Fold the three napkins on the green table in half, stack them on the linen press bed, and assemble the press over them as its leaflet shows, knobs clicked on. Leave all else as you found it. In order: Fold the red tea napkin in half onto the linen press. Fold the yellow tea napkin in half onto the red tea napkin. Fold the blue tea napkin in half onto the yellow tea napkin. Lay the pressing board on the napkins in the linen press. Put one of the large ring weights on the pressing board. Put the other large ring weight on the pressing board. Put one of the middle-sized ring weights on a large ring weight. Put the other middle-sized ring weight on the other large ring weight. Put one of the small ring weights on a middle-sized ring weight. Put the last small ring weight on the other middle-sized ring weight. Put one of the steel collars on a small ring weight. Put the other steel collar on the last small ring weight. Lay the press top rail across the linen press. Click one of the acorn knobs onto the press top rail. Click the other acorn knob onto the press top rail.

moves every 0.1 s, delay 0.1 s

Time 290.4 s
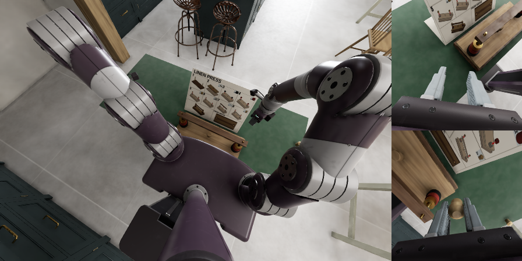C569 R575653323501600500575499566029e566541282 L442650351556582513522500402042e439545316

R448498508500493501500
R448500510500492501500
R448500511500492502500
R448500510500493502500
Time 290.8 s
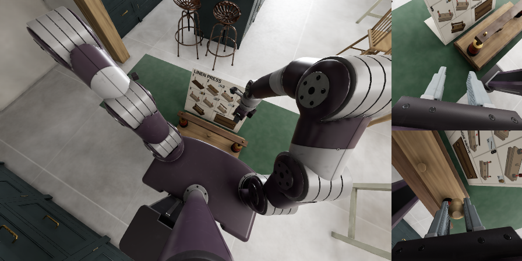C569 R554651326502600500568499573029e556540282 L442650351556582513522500402042e439545316

R448501510500493501500
R448501510500493501500
R447501510500493501500
R448501510500493501500
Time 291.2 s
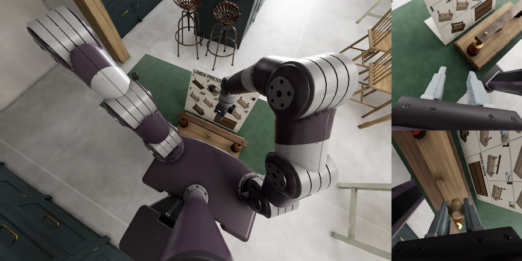C569 R533652330501600500560499580029e545543286 L442650351556582513522500402042e439545316

R449501510501492501500
R448501510501492502500
R448501510500493502500
R448501510500494501500
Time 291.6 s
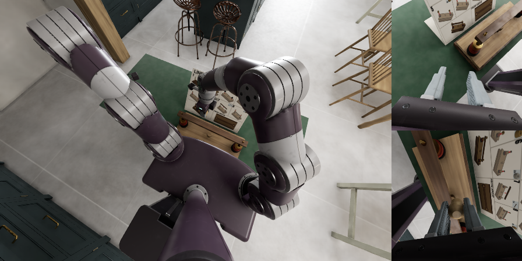C569 R511652335501600500551499586029e534549289 L442650351556582513522500402042e439545316

R448502509501496501500
R449504508
R459503506
R472502504
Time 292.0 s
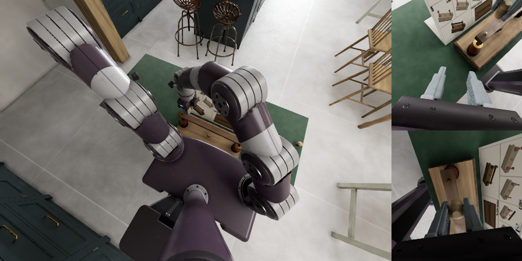C569 R490653339501600500546500589029e523557292 L442650351556582513522500402042e439545316

R485501502
hold
hold
hold
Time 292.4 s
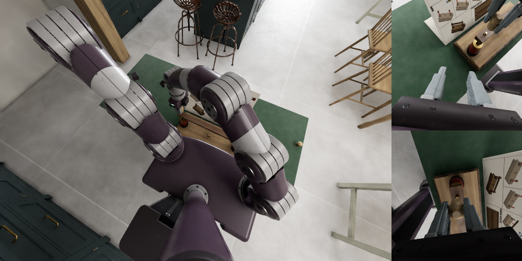C569 R482654341500600500546500589029e519561293 L442650351556582513522500402042e440545316

hold
R501501499
R501502499
R501502499
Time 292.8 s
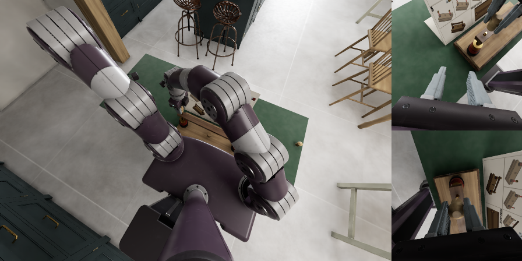C569 R483654341500600500546500589029e519561293 L442650351556582513522500402042e439545316

R501502499
R501502499
R501503499
R501503499
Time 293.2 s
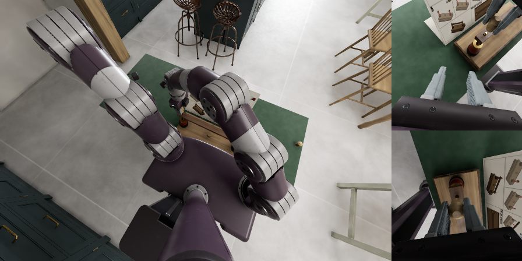C569 R483656341500600500546500589029e519562293 L442650351556582513522500402042e439545316

R501503499
R501503499
R501504499
R501504499
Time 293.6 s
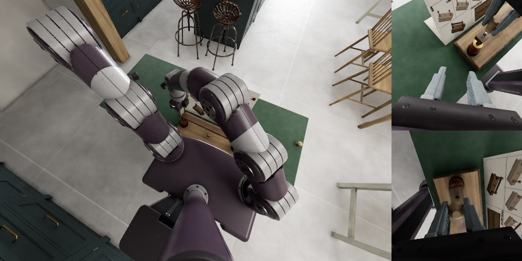C569 R483657341500600500546500589029e518563294 L442650351556582513522500402042e439545316

R501503499
R501503499
R501504499
R500504499
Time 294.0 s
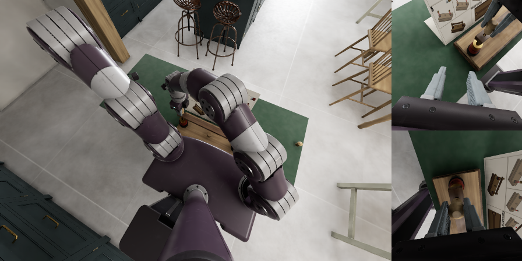C569 R483659341500600500546500589029e518564294 L442650351556582513522500402042e439545316

R500503499
R501503499
R501503499
R501504499
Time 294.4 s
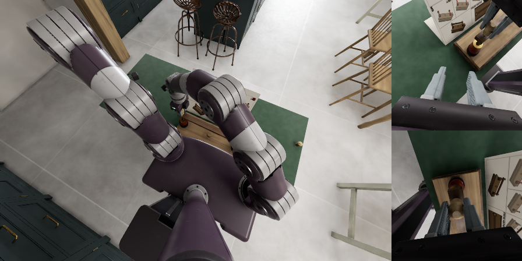C569 R483661341500600500546500589029e518565295 L442650351556582513522500402042e439545316

R501504499
R501504499
R501503499
R501503499
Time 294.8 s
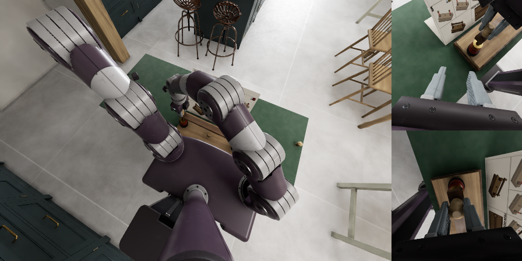C569 R483663341500600500546500589029e517566295 L442650351556582513522500402042e439545316

R501503498
R501502498
R501499499
hold
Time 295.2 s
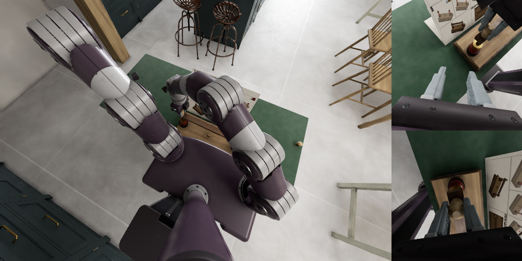C569 R483663341500600501546500589029e517566295 L442650351556582513522500402042e439545316

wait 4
R501501498
R501504498
R501506498
R501508498
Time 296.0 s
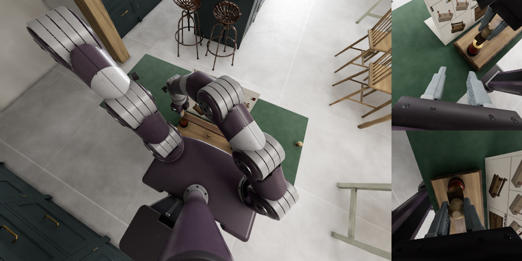C569 R483663341500600501546499589029e517566296 L442650351556582513522500402042e439545316

R501510498
R501510498
R501510498
hold
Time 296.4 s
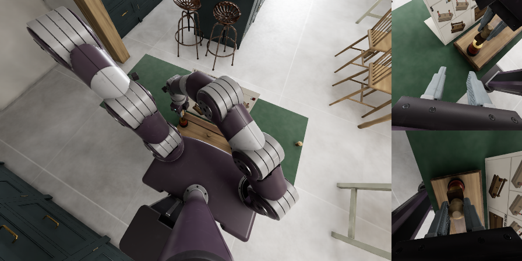C569 R482664341500600501546499589029e517567296 L442650351556582513522500402042e439545317

R501511498
hold
hold
hold
hold
hold
R501509498
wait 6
R501507498
R501505498
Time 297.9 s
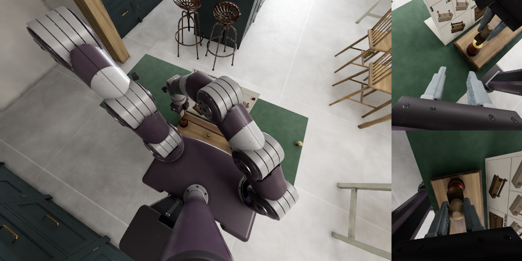C569 R482664341499600501546499589029e516567296 L442650351556582513522500402042e439545317

R501503498
R501501498
hold
hold
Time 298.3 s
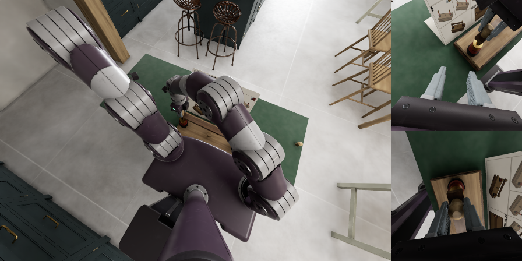C569 R483664341500600501546499589029e517566295 L442650351556582513522500402042e439545316

hold
hold
hold
R501499498
R501498498
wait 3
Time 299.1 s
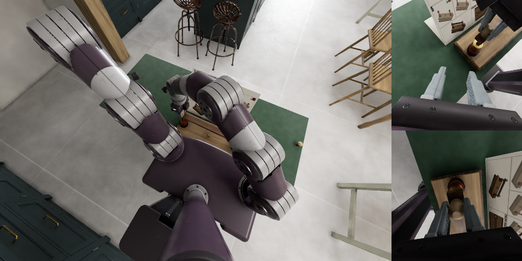C569 R483664341500600501546499589029e517566295 L442650351556582513522500402042e440545316

hold
hold
R501499498500500500500
hold
hold
hold
R501499499
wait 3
R501499499500500500523
hold
hold
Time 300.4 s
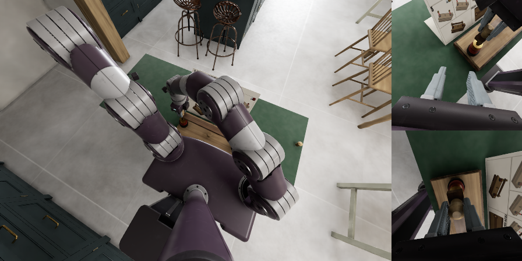C569 R483664341500600501546499589041e517566295 L442650351556582513522500402042e439545316

hold
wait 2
R501487498499500500500
R503475497
R515468494
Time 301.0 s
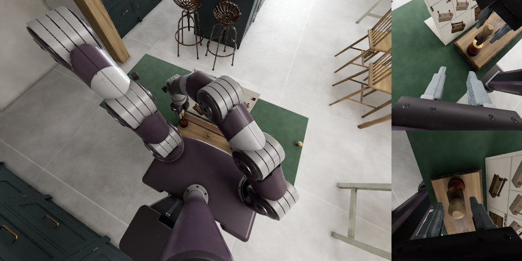C569 R483662341500600500546500589052e517565295 L442650351556582513522500402042e439545316

R529469490
R541475487499500499500
R547485485499500499500
R550493487
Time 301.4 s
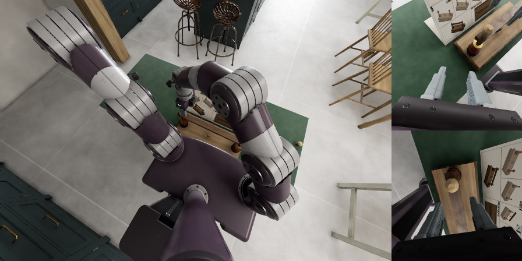C569 R493650337500600500546500589052e525554290 L442650351556582513522500402042e439545316

R552497488
R553499489
R554500489
R554501489
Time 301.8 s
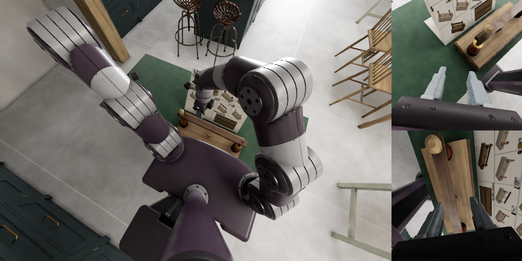C569 R513649333500600500546500589052e537546286 L442650351556582513522500402042e439545316

R553501489
R552501489
R553500489
R553500489
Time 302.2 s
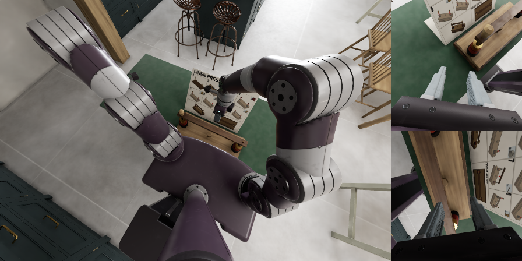C569 R535649329500600500546500589052e547542283 L442650351556582513522500402042e439545316

R554501489
R553501489
R552501489
R553501489
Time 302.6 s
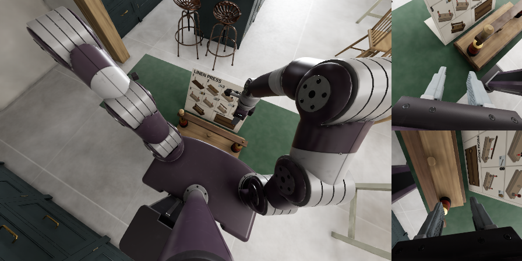C569 R556650325499600500546500589052e557539280 L442650351556582513522500402042e439545316

R553501490
R553501490
R552502490
R553504490
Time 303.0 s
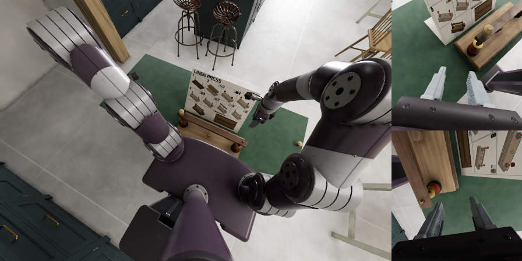C569 R577650321500600500546500589052e567539278 L442650351556582513522500402042e439545316

R553508490
R552513491
R551517492
R550519493
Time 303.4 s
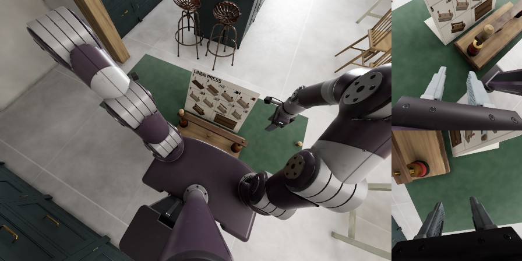C569 R599653317500600500546500589052e578542279 L442650351556582513522500402042e439546316

R550520493
R550520493500500499500
R550519493
R550519492
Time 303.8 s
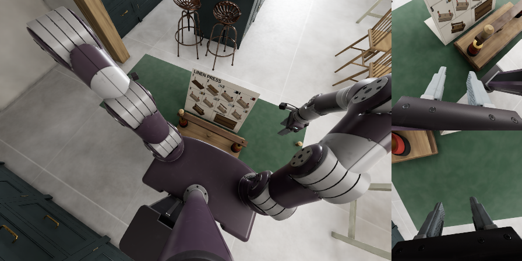C569 R619661315500600499546501589052e591550282 L442650351556582513522500402042e438546316

R550519493
R549520493
R549520492
R549519493
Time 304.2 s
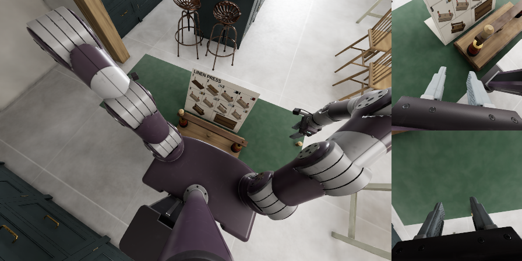C569 R639669312500600499546501589052e605560282 L442650351556582513522500402042e438545316

R550520493
R547524493
R544529493
R538535495
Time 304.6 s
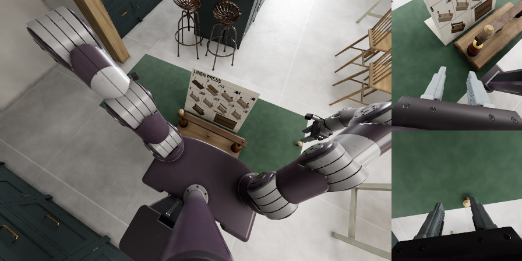C569 R659678309500600499546501589052e617574281 L442650351556582513522500402042e438545316

R533538496
R525534497
R517524497
R508512498
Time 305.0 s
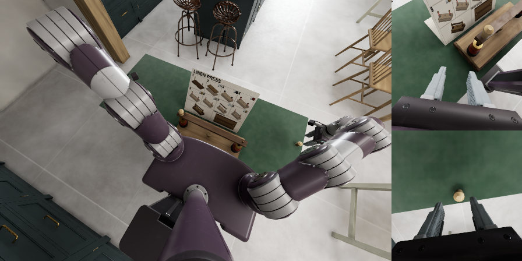C569 R672692308499600499546501589052e624593281 L442650351556582513522500402042e438545316

hold
hold
hold
R500504499500500500500
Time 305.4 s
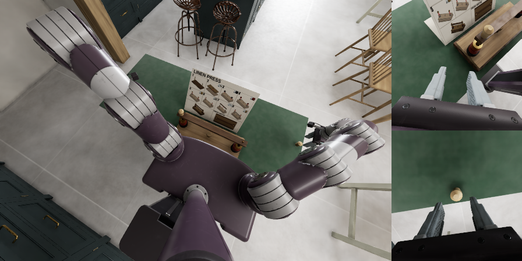C569 R674695308500600499546500589052e626597280 L442650351556582513522500402042e438545316

R500509499
R499512499
R499512499
R499514499
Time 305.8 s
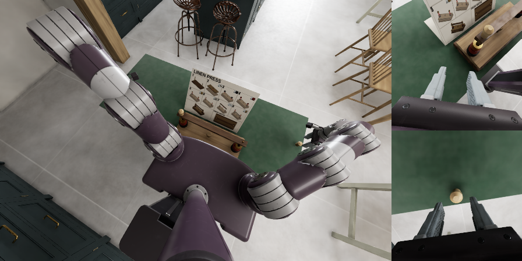C569 R674699308500600499546501589052e626600281 L442650351556582513522500402042e438545316

R499517499
R500518499
R500518499
R499515499
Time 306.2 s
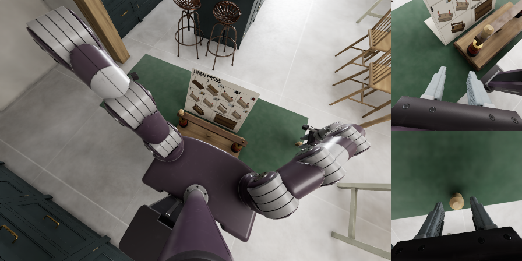C569 R674706308500600499546501589052e626607281 L442650351556582513522500402042e438545316

R499512499
R499506499
R500502499
hold
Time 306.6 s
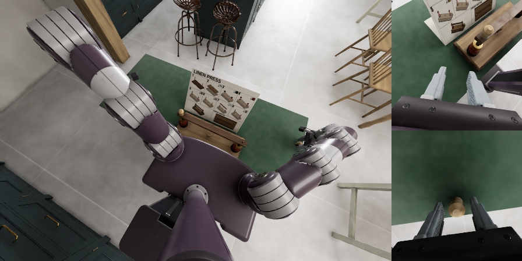C569 R674711307500600499546501589052e626612281 L442650351556582513522500402042e438545316

hold
R500499499500500500460
R499499499500500500460
R499499500500500500460
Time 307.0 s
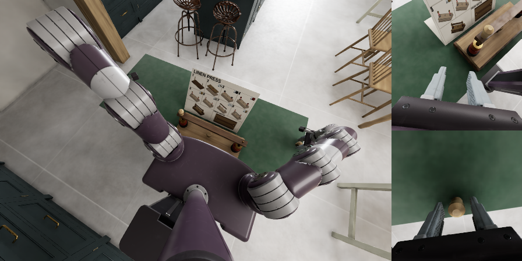C569 R674711307500600499546501589050e626612281 L442650351556582513522500402042e438545316

R499499500500500500490
R500499499500500500490
R500499499500500500490
hold
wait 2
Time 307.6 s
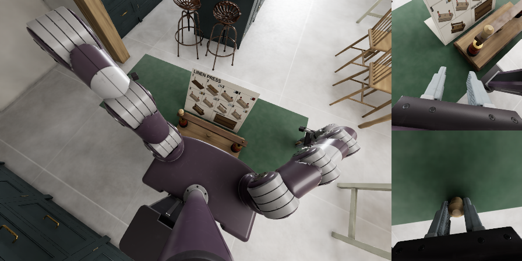C569 R674711308500600499546501589029e626612281 L442650351556582513522500402042e438545316

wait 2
R498488499501500500500
R495476498
R490464498
R483458498
R474458498500500501500
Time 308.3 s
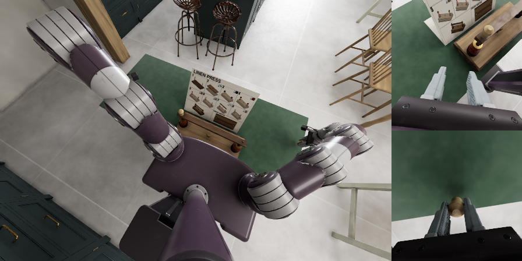C569 R672703307501600500546499589029e625601281 L442650351556582513522500402042e438545316

R467461498
R462465497
R461466497
R460467497
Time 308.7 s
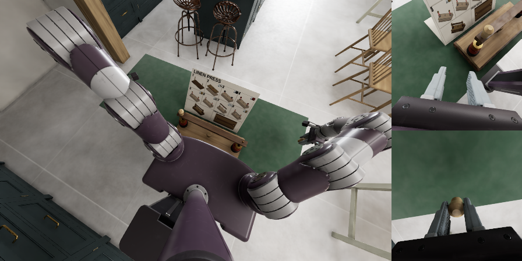C569 R660687307501600501546499589029e619580281 L442650351556582513522500402042e438545316

R461468496
R461468496
R461469497
R459471497
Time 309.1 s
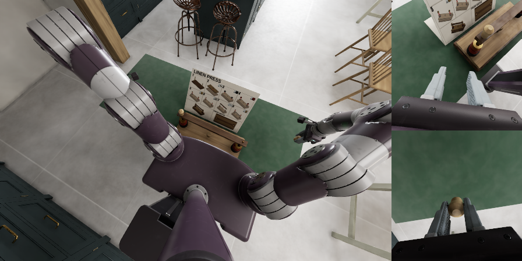C569 R644674305501600500546499589029e608563279 L442650351556582513522500402042e438545316

R457474496
R454479495e472472495 Le500501500
R453483495
R452486494
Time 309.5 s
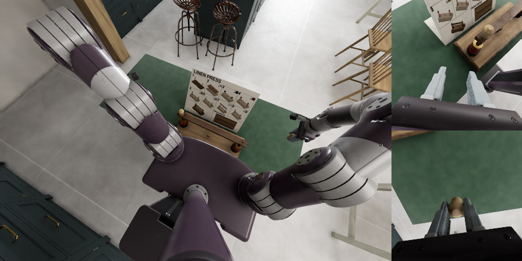C569 R627664304501600500546499589029e596551277 L442650351556582513522500402042e438546316

R451487494
R452487494
R452488494
R451488494
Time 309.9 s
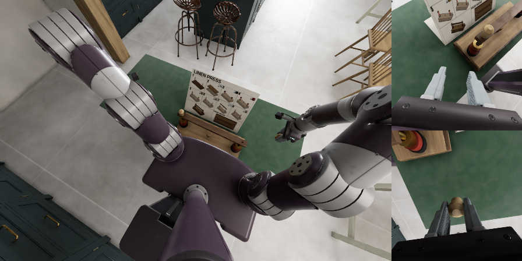C569 R607659303501600500546499589029e584543274 L442650351556582513522500402042e439546316

R452488495
R452488495
R451490495
R450494495
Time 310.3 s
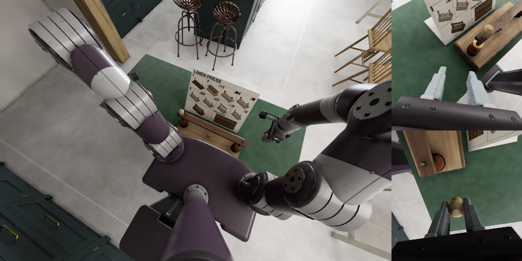C569 R587654301501600500546499589029e571537269 L442650351556582513522500402042e439546316

R453497495
R462499495
R473500496
R486500498
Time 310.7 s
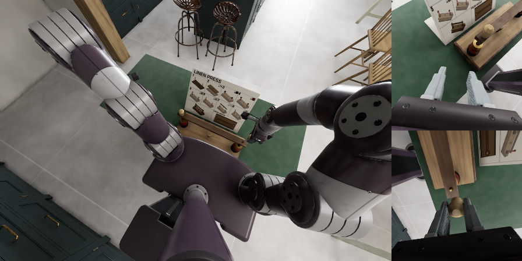C569 R568653299501600500546499589029e562535266 L442650351556582513522500402042e439546316

R495500499
hold
hold
hold
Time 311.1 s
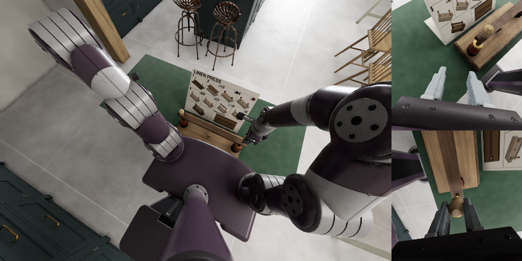C569 R564653299500600500546500589029e561535266 L442650351556582513522500402042e439546316

R501501499
R502503499
R502504499
R502503500
R502503500
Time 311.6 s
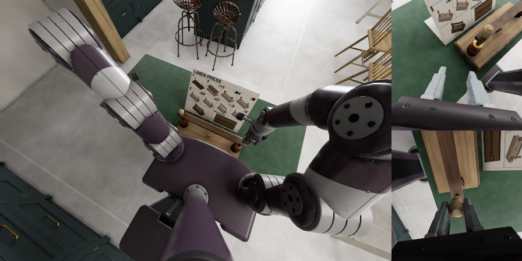C569 R564654299500600500546500589029e561535267 L442650351556582513522500402042e439546316

R502503499
R501504499
R501504499
R501504499
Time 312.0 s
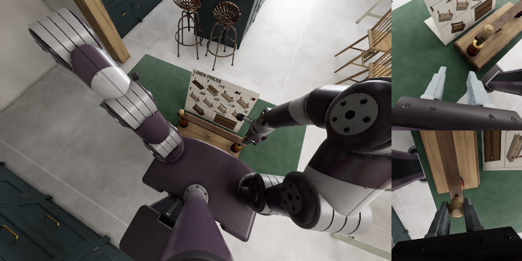C569 R565655299500600500546500589029e561536268 L442650351556582513522500402042e439546316

R501504499
R501504499
R501504499
R501504499
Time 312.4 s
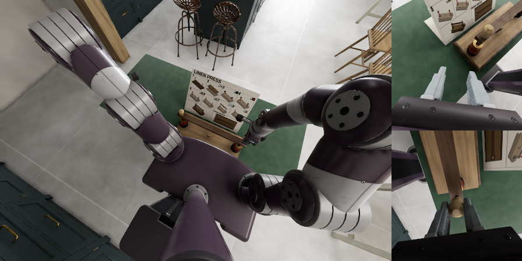C569 R565657299500600500546500589029e562537270 L442650351556582513522500402042e439546316

R501504499
R501504499
R501504499
R500503499
